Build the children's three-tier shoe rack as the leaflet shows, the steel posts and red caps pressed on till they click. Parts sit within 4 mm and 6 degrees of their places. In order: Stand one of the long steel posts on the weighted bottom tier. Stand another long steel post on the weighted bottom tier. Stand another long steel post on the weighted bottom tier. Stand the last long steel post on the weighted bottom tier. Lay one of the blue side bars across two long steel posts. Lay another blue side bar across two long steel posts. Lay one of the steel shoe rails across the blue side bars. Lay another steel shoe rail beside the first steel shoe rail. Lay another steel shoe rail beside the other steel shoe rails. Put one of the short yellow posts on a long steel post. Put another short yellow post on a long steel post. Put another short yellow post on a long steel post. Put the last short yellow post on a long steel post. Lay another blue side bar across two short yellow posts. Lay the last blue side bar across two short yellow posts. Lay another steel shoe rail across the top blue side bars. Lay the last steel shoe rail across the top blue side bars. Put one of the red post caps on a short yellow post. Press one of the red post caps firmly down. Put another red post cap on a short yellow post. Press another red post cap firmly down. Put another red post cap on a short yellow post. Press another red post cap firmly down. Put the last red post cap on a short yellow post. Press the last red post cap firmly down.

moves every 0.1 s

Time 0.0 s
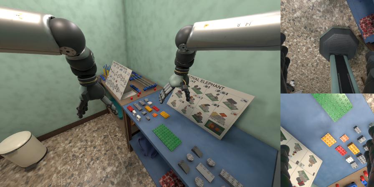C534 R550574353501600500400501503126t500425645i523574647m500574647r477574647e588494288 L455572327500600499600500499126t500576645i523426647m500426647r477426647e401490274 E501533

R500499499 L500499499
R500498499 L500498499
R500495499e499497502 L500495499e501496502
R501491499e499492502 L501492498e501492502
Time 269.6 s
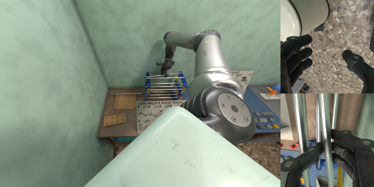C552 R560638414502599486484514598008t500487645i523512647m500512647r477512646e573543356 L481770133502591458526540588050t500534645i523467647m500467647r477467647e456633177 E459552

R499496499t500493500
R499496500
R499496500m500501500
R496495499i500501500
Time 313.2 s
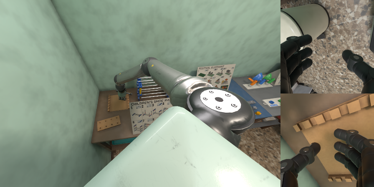C552 R461690395497596528483527405022t500479645i523520647m500519647r477519647e517572354 L482770133502591458526540588050t500534645i523467647m500467647r477467647e456633177 E459552

R501499500
hold
hold
hold
R503491494500504501500t500497500i500503500m500503500r500503500e502492504
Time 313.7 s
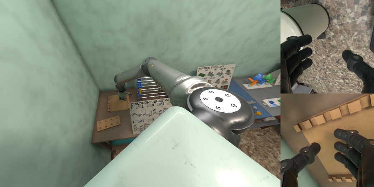C552 R462689395497596528482527405023t500479645i523520647m500519647r477519647e517572354 L482770133502591458526540588050t500534645i523467647m500467647r477467647e456633177 E459552

R505481489499509501500t500493500i500506500m500507500r500507500 Le499500501
R508467482498517501500t500492500i500507500m500507500r500507500
R510458475498525501500
R511455474498530501500
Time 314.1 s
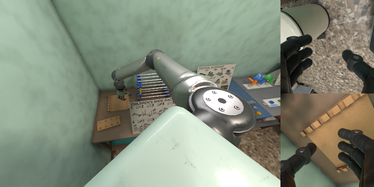C552 R465675386502597526455524414037t500472645i523526647m500526647r477526647e522564357 L482770133502591458526540588050t500534645i523467647m500467647r477467647e456633177 E459552

R511456475497533502500
R510459476497534502500m500501500
R510460476497534502500e503480503
R510460476498534502500e500469503
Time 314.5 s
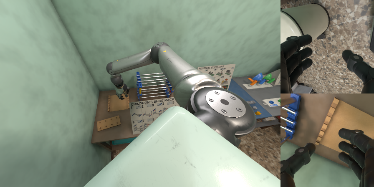C552 R470657376510598520418519446038t500471645i523527647m500527647r477527647e527556359 L482770133502591458526540588050t500534645i523467647m500467647r477467647e457633177 E459552

R510459476499534502500e500463501
R511458475499533502500e503460500
R511458475499531502500e504458498
R511462477499526501500e503460496
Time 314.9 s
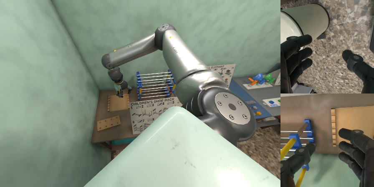C552 R474639366513598514402515490039t500471645i523527647m500527647r477527647e529539360 L482770133502591458526540588050t500534645i523467647m500467647r477467647e456633178 E459552

R510466480499521501500e504465495
R507475484499514501500e503472495
R505483489499508500500e500479495
R502491494e499489497
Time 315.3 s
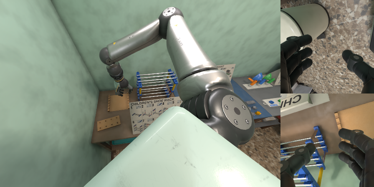C552 R477630360514598511401513508039t500471645i523527647m500527647r477527647e531526358 L482770133502591458526540588050t500534645i523467647m500467647r477467647e456633178 E459552

Re499497499
hold
hold
hold
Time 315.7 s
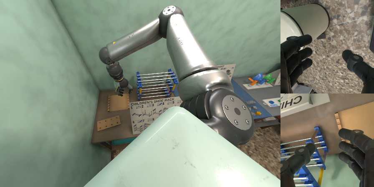C552 R477630360515598511401514508039t500471645i523527647m500527647r477527647e531525357 L482770133502591458526540588050t500534645i523467647m500467647r477467647e456633178 E459552

B496495500
B490486500
B484475500
B478467500
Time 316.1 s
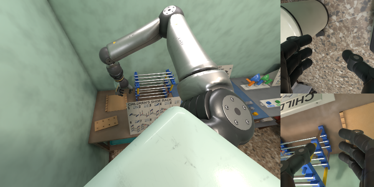C552 R478629360515598511401514508039t500471645i523527647m500527647r477527647e531525358 L483770133502591458526540588050t500534645i523467647m500467647r477467647e456633178 E459552

B472459500
B467453500
B465449500
B465448500
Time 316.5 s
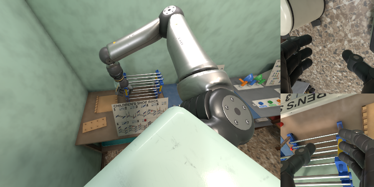C552 R477630360514598511401514508039t500471645i523527647m500527647r477527647e527525357 L482770133502591458526540588050t500534645i523467647m500467647r477467647e452633177 E459552

B465447500
B466450500
B469455500
B473460500
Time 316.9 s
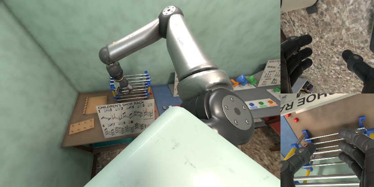C552 R476630360514598510401513508039t500471645i523527647m500527647r477527647e527525357 L481770133502591458525540588050t500534645i523467647m500467647r477467647e452633177 E459552

B478468499
B484477499
B491487500
hold
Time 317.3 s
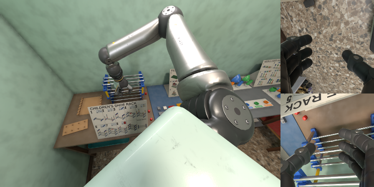C552 R476630360514598511401513508039t500471645i523527647m500527647r477527647e528525357 L480770133502591458525540588050t500534645i523467647m500467647r477467647e454633177 E459552

hold
hold
hold
hold
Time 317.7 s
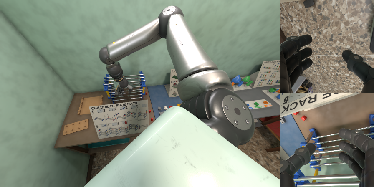C552 R477630360515598511401514508039t500471645i523527647m500527647r477527647e531525358 L482770133502591458526540588050t500534645i523467647m500467647r477467647e457633178 E459552

hold
hold
hold
hold
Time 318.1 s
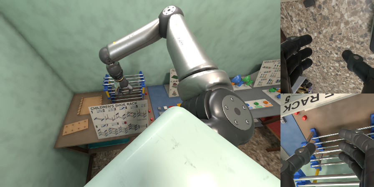C552 R477630360514598511401514508039t500471645i523527647m500527647r477527647e530525357 L482770133502591458526540588050t500534645i523467647m500467647r477467647e456633178 E459552

hold
R504490499500501500500
R510482500500504501500e511485497
R527483503501510501500e526482497
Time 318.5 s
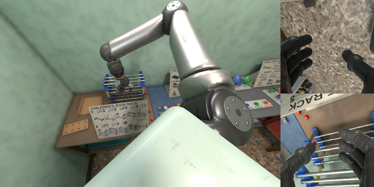C552 R480625360514598510402513513039t500471645i523527647m500527647r477527647e533522357 L482770133502591458526540588050t500534645i523467647m500467647r477467647e456633177 E459552

R545489505501516501500e544492500
R554499506501522502500e554505502
R557509508502527503500e557513500
R557516508502529502500
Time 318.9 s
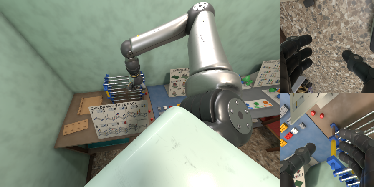C552 R503626363514599508412509547039t500471645i523527647m500527647r477527647e555523357 L482770133502591458526540588050t500534645i523467647m500467647r477467647e456633178 E459552

R554519506502530502500
R551524506503530502500
R549529505503528501500
R543536504503526500500
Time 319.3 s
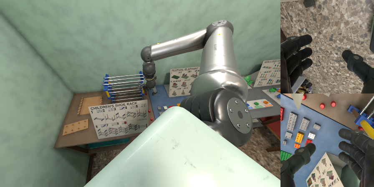C552 R523636366514599505437505577039t500471645i523527647m500527647r477527647e578534353 L482770133502591458526540588050t500534645i523467647m500467647r477467647e455633178 E459552

R536543503503523500500e526531492
R526549502503518500500e515534496
R518553502502514500500e505529499
R508555501502510500500e494528503 Le501500500
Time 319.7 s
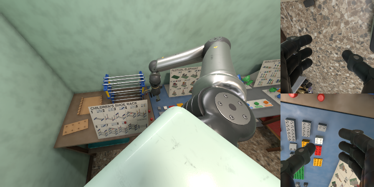C552 R536661367515599504463502593039t500471645i523527647m500527647r477527647e584547351 L481769133502591458526540588050t500534645i523467647m500467647r477467647e454633177 E459552

R501552499502507500500e486525506
R500547498501505501500e486522505
R499538499501504501500e489520503
R499531498501503501500e491518502
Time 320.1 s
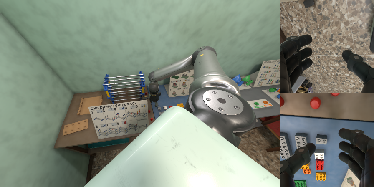C552 R536681367516599504471501596039t500471645i523527647m500527647r477527647e578558354 L482770133502591458526540588050t500534645i523467647m500467647r477467647e456633178 E459552

R498524498501502501500
R496516498
R493509498500501500500
R486504498
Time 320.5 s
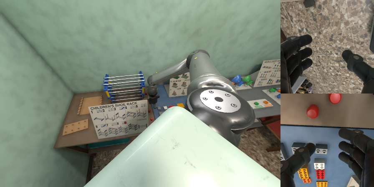C552 R534688367516599504473500596039t500471645i523527647m500527647r477527647e573563355 L481769133502591458526540588050t500534645i523467647m500467647r477467647e455633177 E459552

R479502498
R472501498
R469500497
R475500498
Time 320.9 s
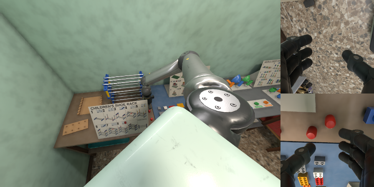C552 R522688367516599504473500596039t500471645i523527647m500527647r477527647e564565357 L482769133502591458526540588050t500534645i523467647m500467647r477467647e455633177 E459552

R482500498
R491499498
hold
hold
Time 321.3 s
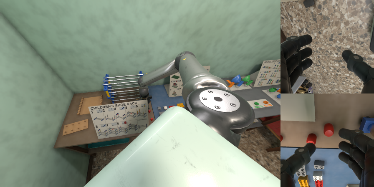C552 R519689367516599504473500596039t500471645i523527647m500527647r477527647e560566358 L482769133502591458526540588050t500534645i523467647m500467647r477467647e455633177 E459552

R498507501
R495515502
R496519501
R498519500
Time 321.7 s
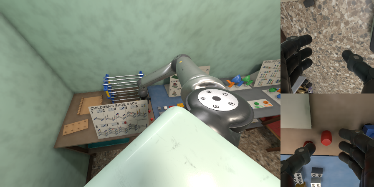C552 R517695368516599504473500596039t500471645i523527647m500527647r477527647e557570358 L482769133502591458526540588050t500534645i523467647m500467647r477467647e455633177 E459552

R501516499e492507499
R501510498
R500505499
hold
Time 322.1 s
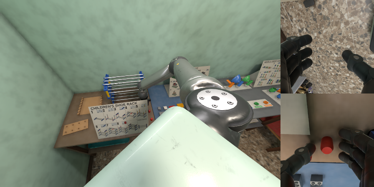C552 R517700368516599504473500596039t500471645i523527647m500527647r477527647e554573357 L482770133502591458526540588050t500534645i523467647m500467647r477467647e456633178 E459552

hold
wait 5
R499499499t500511500i500497500m500491502r500498500
Rm500482495
Ri500498500m500482495
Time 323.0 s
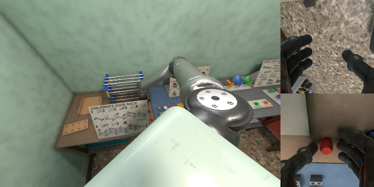C552 R517700368516599504473500596025t500477645i523525647m500520647r477525647e554573357 L482770133502591458526540588050t500534645i523467647m500467647r477467647e456633178 E459552

Rm500482493
Rt500505499m500483492
Rt500509498m500483492
Rt500513496m500483492
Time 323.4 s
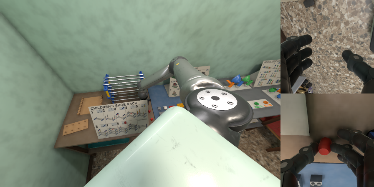C552 R517700368516599504473500596016t500477646i523525647m500511643r477525647e554573357 L482770133502591458526540588050t500534645i523467647m500467647r477467647e456633178 E459552

Rt500517494m500483492
Rt500520492
Rt500523490
hold
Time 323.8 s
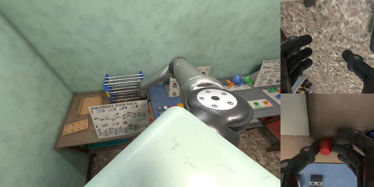C552 R517700368516599504473500596016t500480645i523525647m500513644r477525647e554573357 L482770133502591458526540588050t500534645i523467647m500467647r477467647e456633178 E459552

hold
R500495499
R497491499
R490493499
